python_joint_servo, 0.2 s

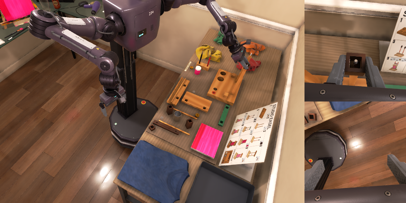R joints 13 119 -20 130 -68 18 125, 322 -401 1147, 0 0 -100, 0 -100 0, 110. L joints 70 74 -84 99 -33 -35 -67, 627 426 1106, 73 22 -64, 29 -96 0, 31. Torso joints 886. Base. Camera 865 -723 2000, -41 45 -80, 71 70 3
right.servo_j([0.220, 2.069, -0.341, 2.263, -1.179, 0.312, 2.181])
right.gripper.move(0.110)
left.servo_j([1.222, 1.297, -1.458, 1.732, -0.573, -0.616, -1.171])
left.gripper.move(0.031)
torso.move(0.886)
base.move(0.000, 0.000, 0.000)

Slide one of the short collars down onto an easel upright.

right.servo_j([0.217, 2.067, -0.341, 2.263, -1.178, 0.310, 2.181])
left.servo_j([1.205, 1.285, -1.485, 1.715, -0.522, -0.618, -1.188])
left.gripper.move(0.000)
